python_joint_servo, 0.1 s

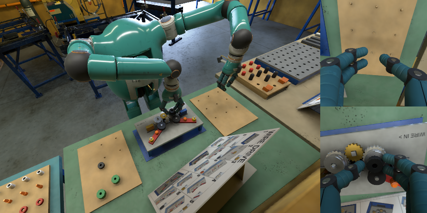R joints 111 30 -92 94 106 -74 -3, 402 35 105, -1 -2 -100, 7 100 -2, 30, tips 0 -24 145, 12 23 146, -12 23 146. L joints 97 84 -85 106 -76 83 134, 435 332 151, 0 1 -100, -5 100 1, 19, tips 0 19 145, 12 -18 147, -12 -18 147. Torso joints 485. Base. Camera 809 -193 650, -62 26 -74, 46 89 -7
right.servo_j([1.940, 0.527, -1.609, 1.642, 1.851, -1.293, -0.055])
right.gripper.move(0.030)
right.move_thumb(0.000, -0.024, 0.145)
right.move_index(0.012, 0.023, 0.146)
right.move_middle(-0.012, 0.023, 0.146)
left.servo_j([1.689, 1.466, -1.486, 1.843, -1.332, 1.454, 2.336])
left.gripper.move(0.019)
left.move_thumb(0.000, 0.019, 0.145)
left.move_index(0.012, -0.018, 0.147)
left.move_middle(-0.012, -0.018, 0.147)
torso.move(0.485)
base.move(0.000, 0.000, 0.000)

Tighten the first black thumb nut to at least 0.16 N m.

right.servo_j([1.902, 0.523, -1.563, 1.638, 1.813, -1.330, -0.514])
right.move_index(0.012, 0.022, 0.146)
right.move_middle(-0.012, 0.022, 0.146)
left.servo_j([1.687, 1.464, -1.487, 1.841, -1.333, 1.454, 2.336])
left.move_thumb(0.000, 0.018, 0.145)
left.move_index(0.012, -0.017, 0.147)
